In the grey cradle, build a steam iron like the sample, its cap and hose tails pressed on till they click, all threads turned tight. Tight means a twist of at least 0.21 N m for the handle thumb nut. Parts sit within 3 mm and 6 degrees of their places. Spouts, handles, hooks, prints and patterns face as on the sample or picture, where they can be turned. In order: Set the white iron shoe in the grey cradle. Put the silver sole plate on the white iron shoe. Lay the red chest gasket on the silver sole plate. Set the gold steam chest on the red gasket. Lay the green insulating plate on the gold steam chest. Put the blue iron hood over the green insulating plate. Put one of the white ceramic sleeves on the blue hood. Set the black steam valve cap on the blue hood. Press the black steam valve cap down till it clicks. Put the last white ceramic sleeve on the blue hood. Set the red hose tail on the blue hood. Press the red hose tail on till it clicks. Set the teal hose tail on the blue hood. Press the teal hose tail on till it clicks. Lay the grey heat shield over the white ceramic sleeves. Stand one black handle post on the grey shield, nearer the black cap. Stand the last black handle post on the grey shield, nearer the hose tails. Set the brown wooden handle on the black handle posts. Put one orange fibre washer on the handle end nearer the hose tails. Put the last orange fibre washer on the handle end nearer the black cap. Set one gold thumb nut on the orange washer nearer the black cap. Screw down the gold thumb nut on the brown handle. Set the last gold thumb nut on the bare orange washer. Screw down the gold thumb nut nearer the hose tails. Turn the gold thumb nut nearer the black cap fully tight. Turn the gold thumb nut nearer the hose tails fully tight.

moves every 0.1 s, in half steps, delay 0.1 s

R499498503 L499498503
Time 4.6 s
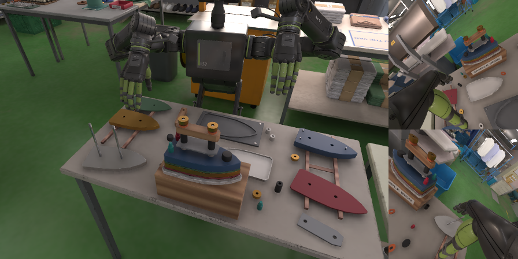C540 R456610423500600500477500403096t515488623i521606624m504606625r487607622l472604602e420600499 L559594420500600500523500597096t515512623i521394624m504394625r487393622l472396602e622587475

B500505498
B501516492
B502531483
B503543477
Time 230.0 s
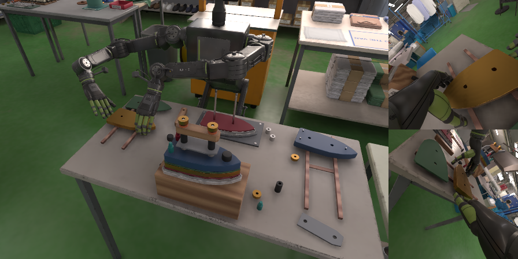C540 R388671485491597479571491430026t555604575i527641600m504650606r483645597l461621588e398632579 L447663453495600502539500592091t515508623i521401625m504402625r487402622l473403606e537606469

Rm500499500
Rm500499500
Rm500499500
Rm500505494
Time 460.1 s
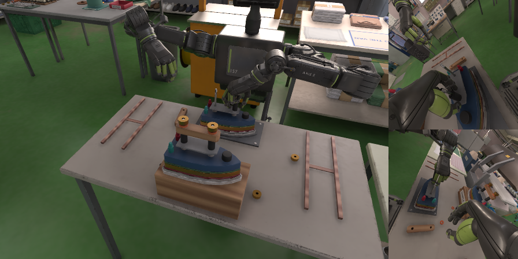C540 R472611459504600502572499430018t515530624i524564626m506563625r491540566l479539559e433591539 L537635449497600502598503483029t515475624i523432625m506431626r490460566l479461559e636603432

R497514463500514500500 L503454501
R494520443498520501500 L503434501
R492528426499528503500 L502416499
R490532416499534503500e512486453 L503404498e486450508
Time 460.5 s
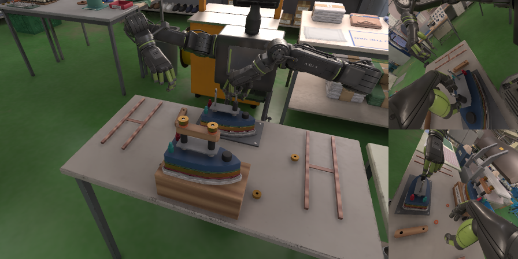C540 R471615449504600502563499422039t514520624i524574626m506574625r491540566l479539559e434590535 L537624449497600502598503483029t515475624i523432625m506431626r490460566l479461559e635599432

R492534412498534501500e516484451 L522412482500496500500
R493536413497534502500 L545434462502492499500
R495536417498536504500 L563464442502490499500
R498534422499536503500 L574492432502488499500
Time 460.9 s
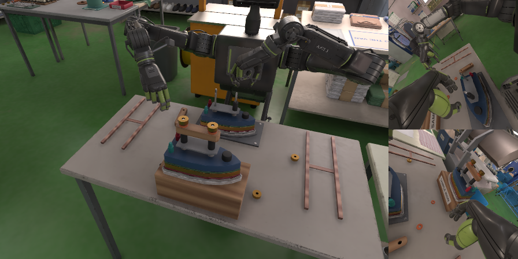C540 R469623430503600501541500409039t514520624i524574626m506574625r491540566l479539559e437587524 L543608444497600503599503486029t515475624i523432625m506431626r490460566l479461559e636591435

R499536427498536501500 L577506430502486499500
R499536431497536502500e528488449 L577508430502486499500e555520519
R499536436498536504500 L575508431501488497500e547514521
R501534439498536504500 L574508432501488497500
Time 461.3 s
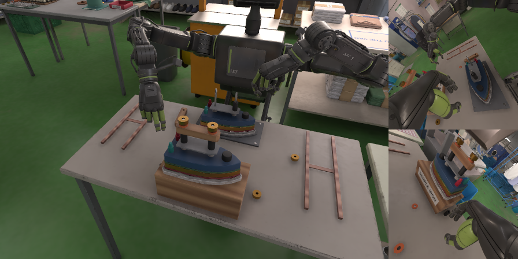C540 R468631414502600500515500401039t514520624i524574626m506574625r491540566l479539559e442586512 L560609428498600504600503496029t515475624i523432625m506431626r490460566l479461559e648596438

R503536442499536503500 L567508436501488497500
R504536447499536503500 L558506445501490497500
R504536451499536503500 L545504458500492500500
R506534455498536501500 L530502473500494500500
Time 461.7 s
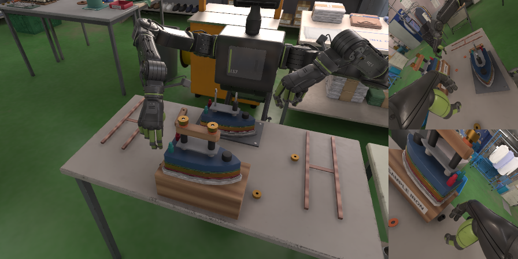C540 R469640401501600500489500401039t514520624i524574626m506574625r491540566l479539559e450584501 L574611414498600505600501504029t515475624i523432625m506431626r490460566l479461559e655599442

R507532461498532501500 L516500488
R504528467499528503500 L505498497
R503520477499522503500
R502512487498514501500
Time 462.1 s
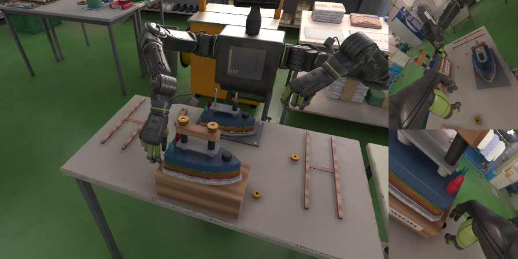C540 R470647393500600500467500406039t514520624i524574626m506574625r491540566l479539559e458585490 L577612411498600505600501506029t515475624i523432625m506431626r490460566l479461559e657600443

R501504495498508501500
R502502499e500512493
hold
hold
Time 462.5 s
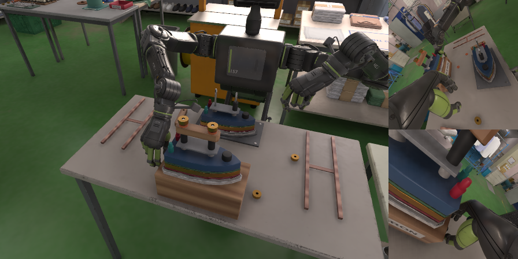C540 R471648391499600499462499408039t514520624i524574626m506574625r491540566l479539559e460587488 L577611411498600505600501506029t515475624i523432625m506431626r490460566l479461559e657600443

R498496501
hold
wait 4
L495496503
hold
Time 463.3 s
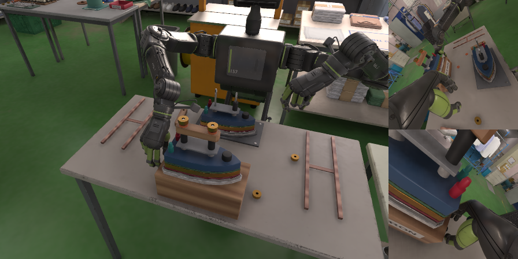C540 R470648391499600499462499408039t514520624i524574626m506574625r491540566l479539559e460587488 L577611411498600505600501506029t515475624i523432625m506431626r490460566l479461559e657600443

hold
hold
R499498503500500496500
R498498504497500490500
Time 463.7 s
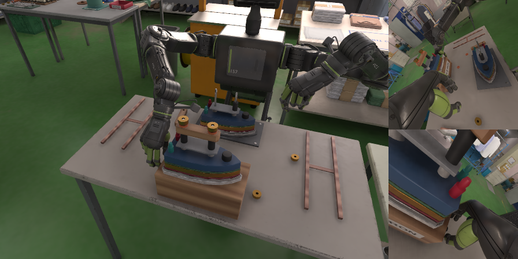C540 R471648391499600499462499408039t514520624i524574626m506574625r491540566l479539559e460587488 L576611411498600505600501506029t515475624i523432625m506431626r490460566l479461559e657600442

R496500505494500485500
R496500505491500480500
R495500503489500474500
R495502503488500472500
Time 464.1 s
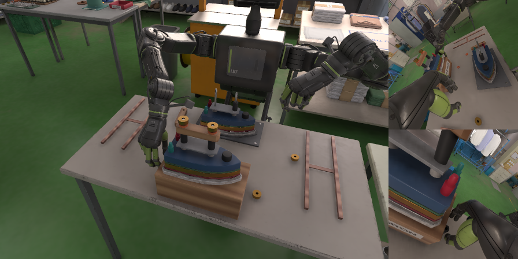C540 R470648391512599494462499408039t514520624i524574626m506574625r491540566l479539559e456589490 L576611411498600505600501506029t515475624i523432625m506431626r490460566l479461559e657600442

R495502503489500474500 L499498503
R496500505491500477500
R496498505493500483500
R498498504495500491500
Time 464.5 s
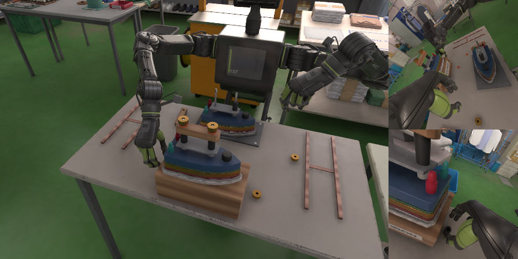C540 R470649391529595487462499408039t514520624i524574626m506574625r491540566l479539559e450595495 L576611411498600505600501506029t515475624i523432625m506431626r490460566l479461559e657600443

R499500503497500495500
hold
R501498502
hold
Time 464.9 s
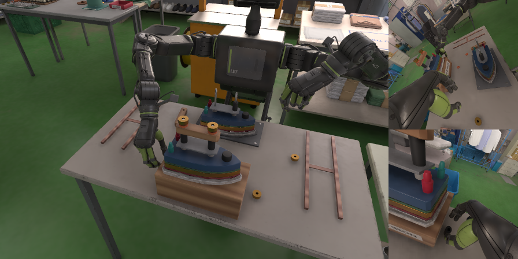C540 R470649391533593485462499408039t514520624i524574626m506574625r491540566l479539559e448597496 L576611411498600505600501506029t515475624i523432625m506431626r490460566l479461559e657600443

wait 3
R501510502t501504500i500498500m500499500
R499524503t501509499i499495499m500496499r499500499l500501499
R499534503t501504500i500497500m500498500r499500500l500501500e501510495
R498532501t500498500i500499500l500500501
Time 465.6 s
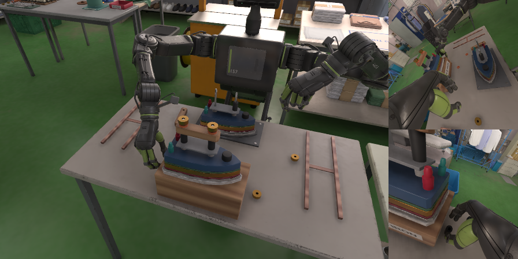C540 R470652391533593486462499408034t515523624i524572625m506573625r490540566l479539559e448598496 L576611411498600505600501506029t515475624i523432625m506431626r490460566l479461559e657600443

R501528502i500502501r500500501
R499522503i500501500
R499512503
R499504503
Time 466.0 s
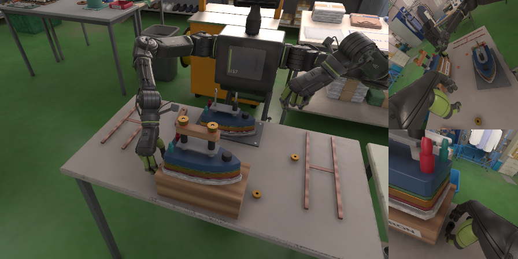C540 R470658391533593485462499408035t515522624i524572626m506572625r490540566l478539560e448600495 L576611411498600505600501506029t515475624i523432625m506431626r490460566l479461559e657600443

hold
hold
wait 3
Rt500504500i500495500m500496500
hold
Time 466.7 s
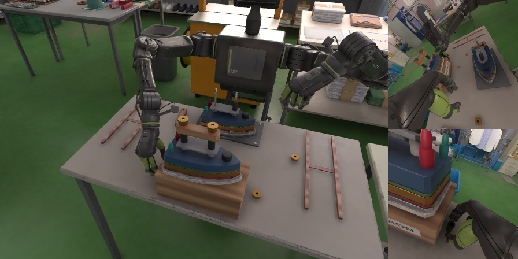C540 R470659391533593485462499408035t515522624i524572625m506572625r490540566l478539560e448600495 L576611411498600505600501506029t515475624i523432625m506431626r490460566l479461559e657600443

Rt500504500i500495500m500496500
Rt500503500i500495500m500496500
Rt500503500i500495500m500496500
Rt500503500i500495500m500496500
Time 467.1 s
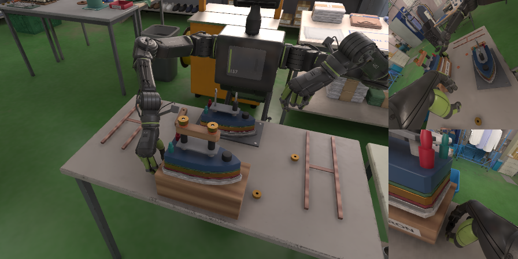C540 R470659391533593485462499408024t515526624i524565626m506566625r490540566l478539560e448600495 L576611411498600505600501506029t515475624i523432625m506431626r490460566l479461559e657600443

Rt500503500i500495500m500496500
Rt500503500i500495500m500496500
Rt500504500i500494500m500496500
Rt500499500i500499499m500495500
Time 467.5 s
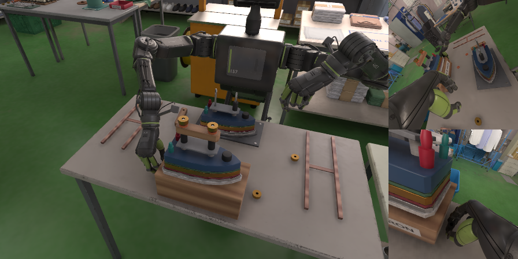C540 R470659391533593485462499408016t515529624i524560626m506561625r490540566l478539560e448600495 L576611411498600505600501506029t515475624i523432625m506431626r490460566l479461559e657600443

Ri500500499m500495500
Rm500495500
Rt500506499i499496500m500500499l501500499
Rt500512497i499494499m500499498r500500497l501500497
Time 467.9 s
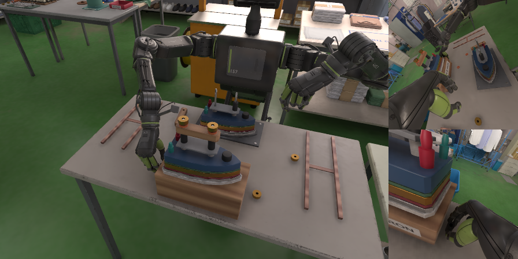C540 R470659391533593485462499408016t515527624i524559625m506557626r490540566l478539560e448600495 L576611411498600505600501506029t515475624i523432625m506431626r490460566l479461559e657600443

Rt500510498i499496499m500500499
Rt501509498i499495498m500497499r500500497l501500497
Rt502510498i499494498r500500497l501500497
Rt502511498m499495498
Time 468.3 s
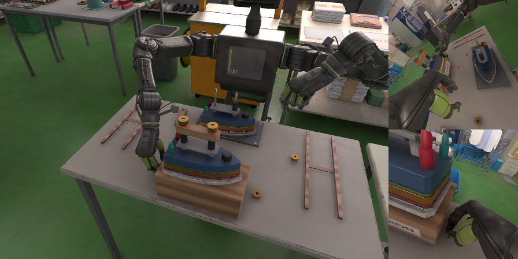C540 R470659391533593485462499408013t514530624i524558625m507559625r490540563l479539557e448600495 L576611411498600505600501506029t515475624i523432625m506431626r490460566l479461559e657600443

Rt502511497r500500497l500500498
Ri498493498r500500497l500500498
Rl500500498
R499490503t501510497r500501497l500501498
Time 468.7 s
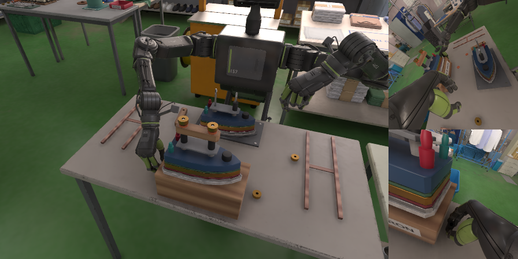C540 R470659391533593485462499408012t515531624i524559626m506558625r490540559l479539554e448600495 L576611411498600505600501506029t515475624i523432625m506431626r490460566l479461559e657600443

R496476505
R488458516
R482442533i499492497m500497498r500501499l500501499
R483428550500498500500e477464548
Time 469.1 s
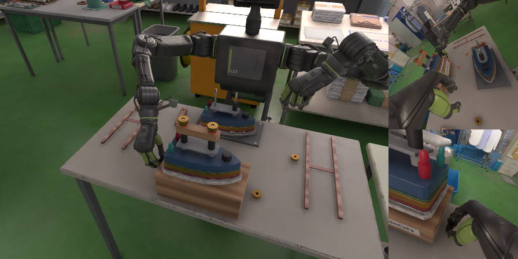C540 R468653393533593485462499408012t514531624i524558626m506558625r490540557l479540552e447598497 L576611411498600505600501506029t515475624i523432625m506431626r490460566l479461559e657600443

R491420563500494500500e474462559
R507420572500486500500t502511497m500497499r500502499l500501499e474470562
R527426574500478500500t503512497i498492497m500496499e476480558
R541432574502474499500t503514496i498491497m500495498e482484552
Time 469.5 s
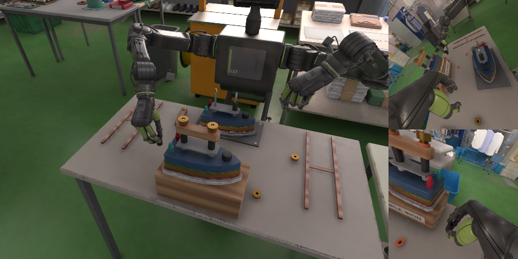C540 R468637407533593487468498405012t514531624i524558625m506558624r490542556l478541551e441591509 L576611411498600505600501506029t515475624i523432625m506431626r490460566l479461559e657600442

R548434574502474499500t503515496r499501500e486486548
R548434574502472499500e489488544
R549432576502472499500e491488540
R553434575500472500500e493488536
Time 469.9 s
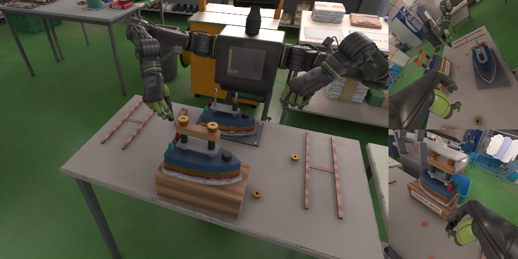C540 R478623423535593494487499401011t514531624i524558626m506558625r490543556l478542551e438588520 L576611411499600505600501506029t515475624i523432625m506431626r490460566l479461559e656600442

R557440573500472500500e495490531
R565450571502470499500e499490522
R574460568502470499500i498490496
R584472564502472499500
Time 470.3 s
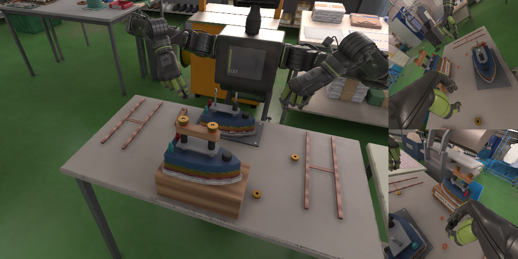C540 R491611439535594502508499400011t514532624i524558626m506558625r490543556l478542551e437585528 L576611411499600505600501506029t515475624i523432625m506431626r490460566l479461559e656600442

R590484559502474499500
R590494551502476499500
R582498545499478498500e510482489
R565498536499482498500t504512497i497492497m500496498
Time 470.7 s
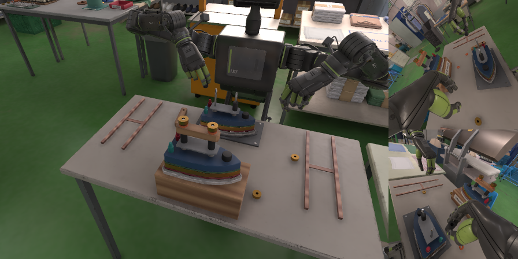C540 R510609451534594509526499404011t514531624i525557625m506558625r490543556l478542551e438583527 L576611411499600505600501506029t515475624i523432625m506431626r490460566l479461559e656600442

R542498524500488500500t504510497
R524498514t504509497m500497499
R511500507502498499500i499492497
hold
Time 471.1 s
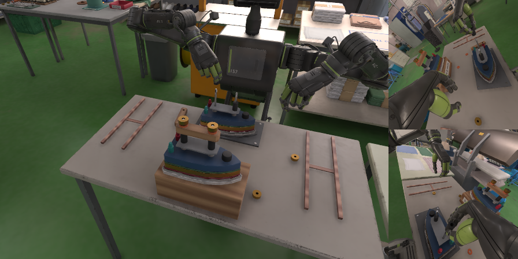C540 R518609455533594511534499406012t515530624i523558625m506557624r490543556l478542551e440580525 L576611411499600505600501506029t515475624i523432625m506431626r490460566l479461559e656600442

hold
hold
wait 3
R502504503498498504500
R502510503495498507500
